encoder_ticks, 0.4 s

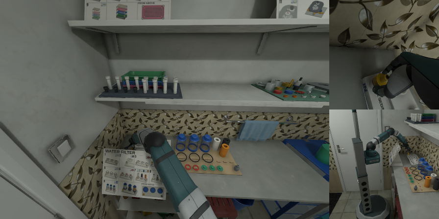R joints -18 61 71 11 0, 738 236 70, 0 0 -100, 95 31 0, 22, tips 17 22 124, 14 72 125, 6 44 72. Torso joints 731. Base. Camera 27 149 847, 83 -23 -50, -27 -96 0
1843,2742,2852,2178,2049,22,17,22,124,14,72,125,6,44,72,731,0,0,2048

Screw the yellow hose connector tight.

1844,2742,2851,2179,2049,11,-6,30,124,35,65,125,6,44,71,731,0,0,2048
